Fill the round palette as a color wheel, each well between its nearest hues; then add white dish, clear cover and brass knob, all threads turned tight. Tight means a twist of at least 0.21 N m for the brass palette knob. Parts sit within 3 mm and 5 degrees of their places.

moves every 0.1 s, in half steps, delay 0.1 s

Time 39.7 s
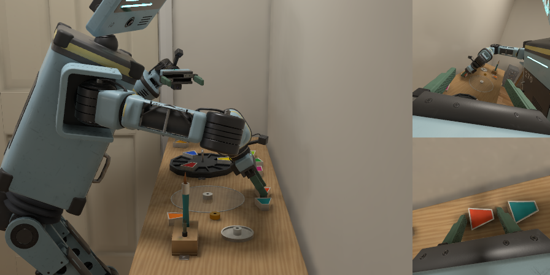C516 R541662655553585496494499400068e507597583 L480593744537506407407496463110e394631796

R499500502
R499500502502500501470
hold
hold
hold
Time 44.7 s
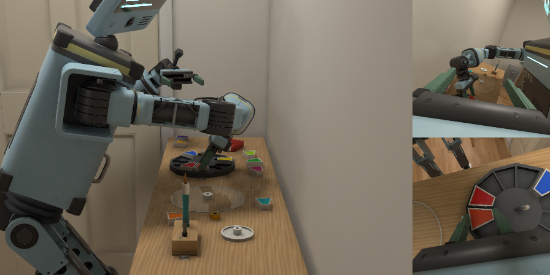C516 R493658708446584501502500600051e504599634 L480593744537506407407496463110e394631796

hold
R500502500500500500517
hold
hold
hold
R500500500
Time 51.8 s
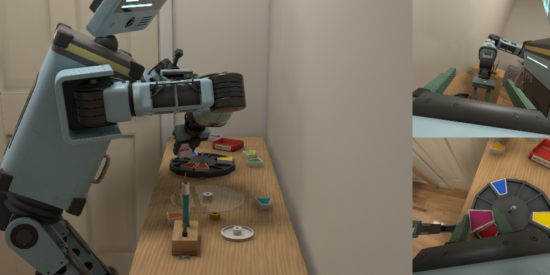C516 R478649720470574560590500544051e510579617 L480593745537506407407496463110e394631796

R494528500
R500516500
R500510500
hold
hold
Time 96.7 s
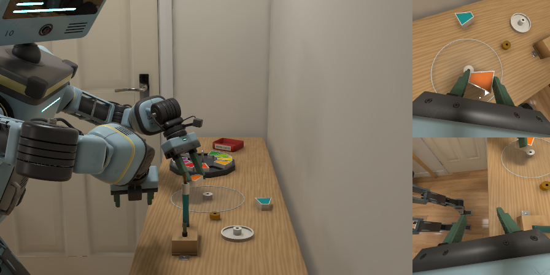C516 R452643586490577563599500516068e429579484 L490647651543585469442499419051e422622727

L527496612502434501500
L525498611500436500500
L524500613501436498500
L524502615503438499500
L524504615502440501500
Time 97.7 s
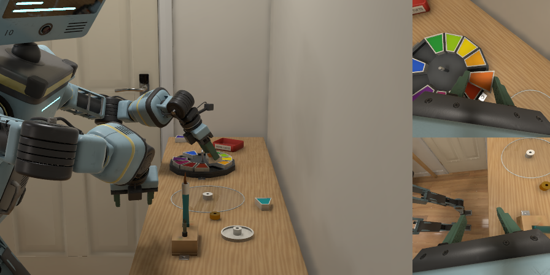C516 R452643586490577563599500516068e429579484 L503649710547585524546500411051e413617736

L502504505
hold
L500500500500500500500
hold
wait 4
L501510498
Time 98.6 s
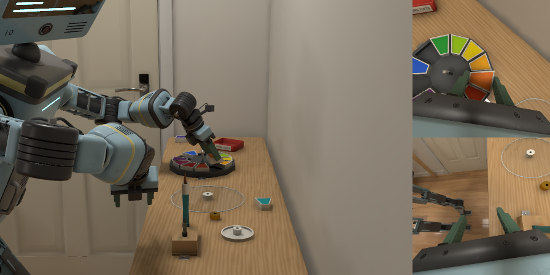C516 R452643586490577563599500516068e429579484 L504650712546585526549500413051e413618736

L503520497500498500500
L503524497
L501522498
L500518500
L500514500
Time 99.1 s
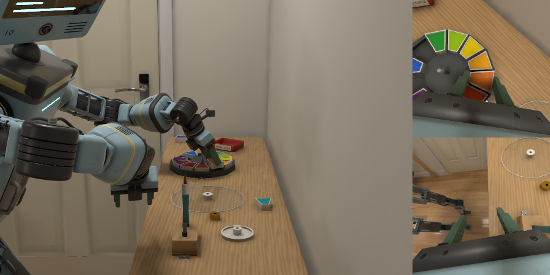C516 R452643586490577563599500516068e429579484 L504655712545585526550500413051e413620735

L500514500
L500514500
L500508500
hold
R500500500
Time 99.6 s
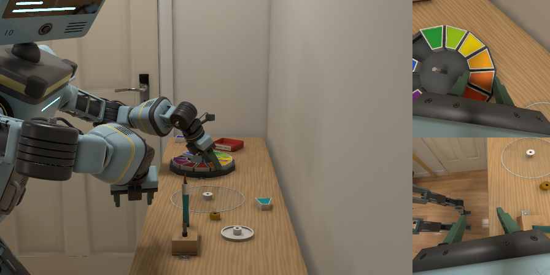C516 R452643586490577563599500516068e429579484 L504658712546585526550500413051e412621735

hold
L498506499499500502517
hold
L500504500
hold
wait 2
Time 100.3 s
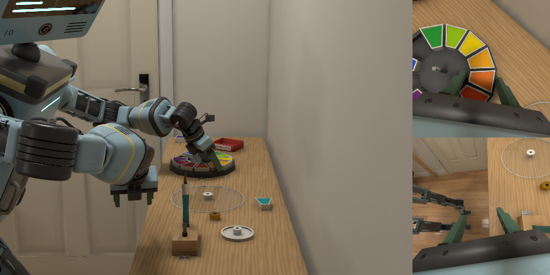C516 R452643586490577563599500516068e429579484 L504658712546585526550500413067e412621735

L502490501
L504478495
L515460474501504498500
L526450444501508496500
L540456415502514494500
L550472395505518493500
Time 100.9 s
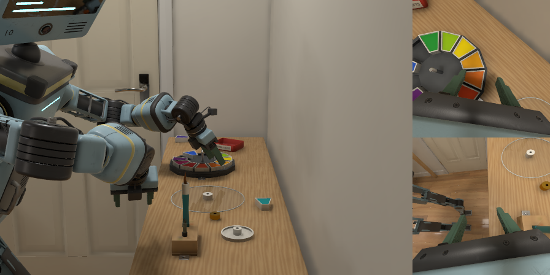C516 R452643586490577563599500516068e429579484 L507651705547584525547499412068e417620732

L555484388505520493500
L555490388504522491500
L553496388502524490500
L552502385502524490500
L554506386502524490500
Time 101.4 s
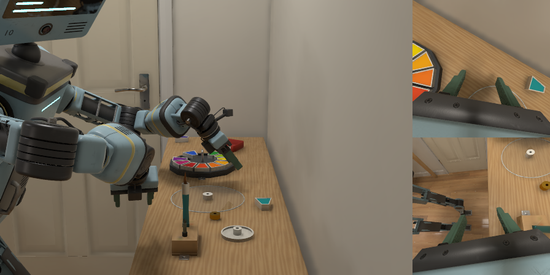C516 R452643586490577563599500516068e429579484 L522646675557580517529500404068e433623714

L554508386502522490500e545482436
L553512388502522490500e545476436
L549514392501520492500e540472436
L540518410500516494500e530480441
L531514433498512495500e523482453
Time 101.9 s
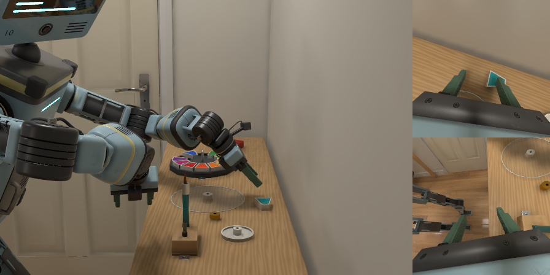C516 R452643586490577563599500516068e429579484 L536649644566575506508501400068e445619695

L517516462499506497500e512486475
L508512484499502497500e506490491
hold
hold
hold
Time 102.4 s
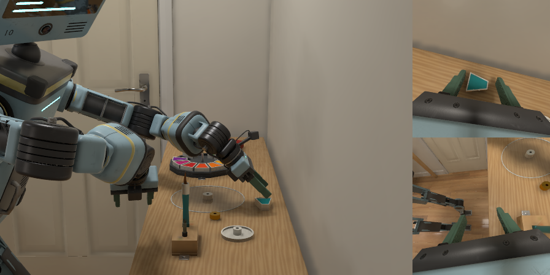C516 R452643586490577563599500516068e429579484 L541652634569572502503500400068e449615688

hold
hold
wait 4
L501516503
L503530503
L501534503
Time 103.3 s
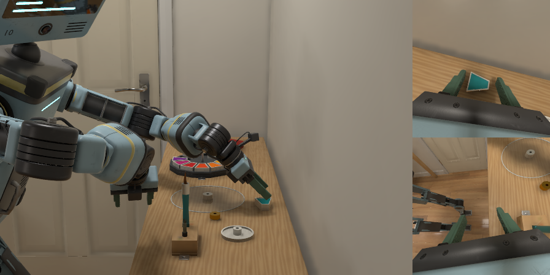C516 R452643586490577563599500516068e429579484 L541655635569573502503500400068e448616688

L501530503
L500526500
L501520498
L500510500
hold
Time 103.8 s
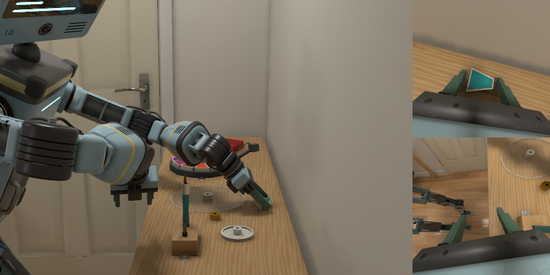C516 R452643586490577563599500516068e429579484 L541661635569572502503500400068e447619687

hold
L500500500500500500471
hold
hold
hold
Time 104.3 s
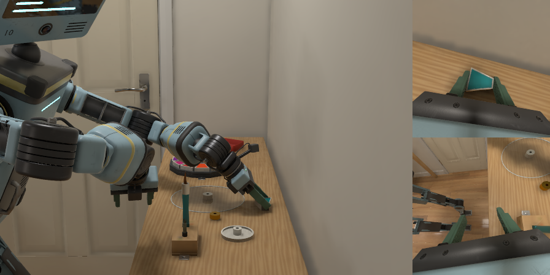C516 R452643586490577563599500516068e429579484 L541661635569572502503500400051e447619687

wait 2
L500488500
L498474506
L485460539
L470454576
L460454602500502500500
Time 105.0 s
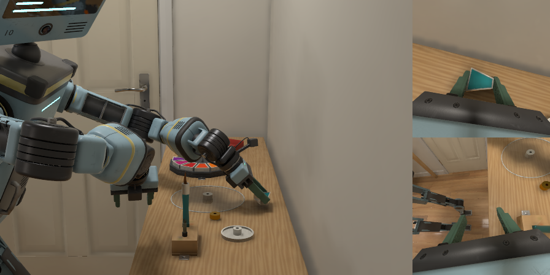C516 R452643586490577563599500516068e429579484 L540656638569572502503500400051e447618691

L455458614
L453460619
L453464619e441470606
L452468621
L452468621499502502500
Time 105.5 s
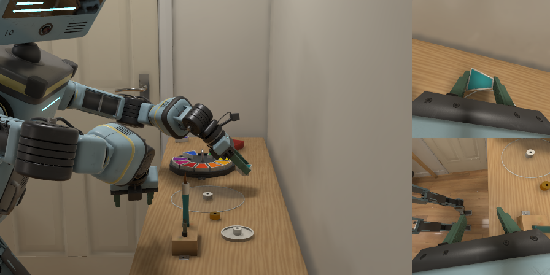C516 R452643586490577563599500516068e429579484 L528645668569572501502500400051e434613721

L452472623
L452474623
L450480622502502501500
L452484621
L452490621
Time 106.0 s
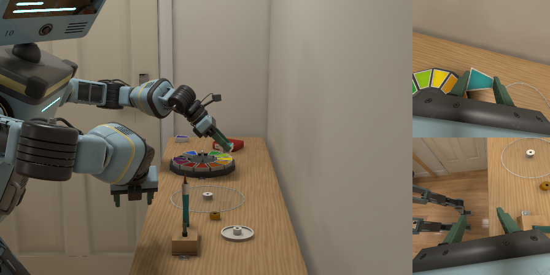C516 R452643586490577563599500516068e429579484 L514637702569573500500500400051e411603743

L452496621
L452510621500502500500
L453522619
L456540605
L466554586
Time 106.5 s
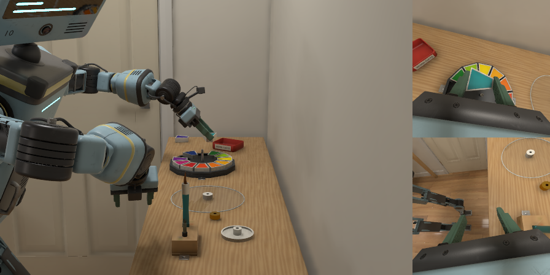C516 R452643586490577563599500516068e429579484 L501639735569572499499500400051e389590753

L480556552
L491548522
L498536506
L497528501
L498516499
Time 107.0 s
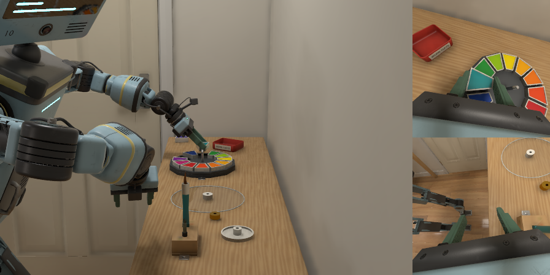C516 R452643586490577563599500516068e429579484 L496652748569572500499500400051e385589754

L501508498
L501504498
hold
hold
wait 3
L502504501
